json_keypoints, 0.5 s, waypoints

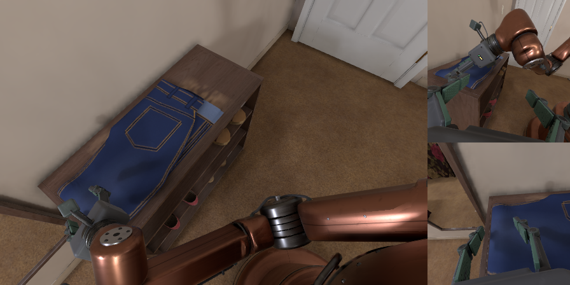R 720 122 681, 76 7 -64, 17 -98 11, 80. L 522 204 733, 25 -93 -27, -97 -22 -11, 138. Camera 402 16 1232, 27 -37 -89, -81 -59 0
{"right": {"points": [628.1, 114.3, 757.6, 711.3, 171.2, 675.4, 728.6, 73.4, 686.0]}, "left": {"points": [492.7, 315.4, 764.6, 445.7, 186.0, 723.5, 598.6, 221.1, 741.6]}}

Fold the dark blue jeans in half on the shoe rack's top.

{"right": {"points": [632.2, 114.3, 722.7, 715.4, 171.7, 641.1, 733.6, 74.2, 651.9]}, "left": {"points": [492.6, 315.4, 764.7, 445.5, 186.1, 723.5, 598.5, 221.2, 741.6]}}
